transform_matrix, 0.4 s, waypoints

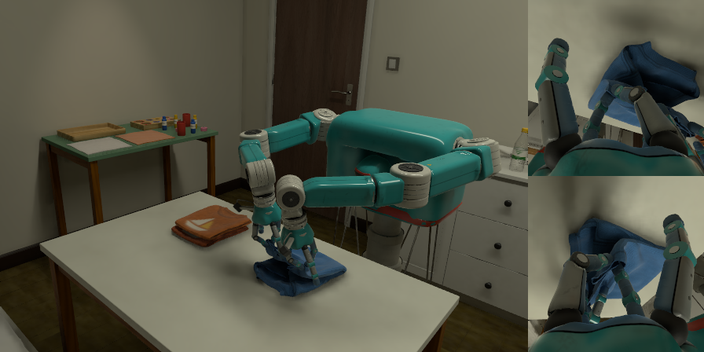R 515 -82 86, -17 7 -98, -91 38 18, 0, tips 0 -15 122, 76 0 122, 0 -1 124, -76 0 122. L 539 52 80, -20 8 -98, 91 -37 -21, 0, tips 0 1 122, 76 0 122, 0 -13 122, -75 0 122. Base. Camera 1293 643 655, -67 -66 -33, -71 71 3
right matrix: -0.387 -0.906 -0.169 0.515 -0.922 0.381 0.072 -0.082 -0.001 0.184 -0.983 0.086; gripper: 0.000; thumb: 0.000 -0.015 0.122; index: 0.076 0.000 0.122; middle: 0.000 -0.001 0.124; ring: -0.076 0.000 0.122
left matrix: 0.377 0.905 -0.196 0.539 0.926 -0.369 0.080 0.052 0.000 -0.212 -0.977 0.080; gripper: 0.000; thumb: 0.000 0.001 0.122; index: 0.076 0.000 0.122; middle: 0.000 -0.013 0.122; ring: -0.075 0.000 0.122
base: 0.000 0.000 0.000

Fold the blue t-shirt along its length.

right matrix: -0.388 -0.906 -0.168 0.516 -0.922 0.381 0.072 -0.083 -0.001 0.183 -0.983 0.084; thumb: 0.000 0.001 0.113; middle: 0.000 -0.028 0.102
left matrix: 0.378 0.905 -0.193 0.540 0.926 -0.370 0.079 0.052 0.000 -0.208 -0.978 0.078; thumb: 0.000 -0.017 0.110; middle: 0.000 0.012 0.105; ring: -0.076 0.000 0.122
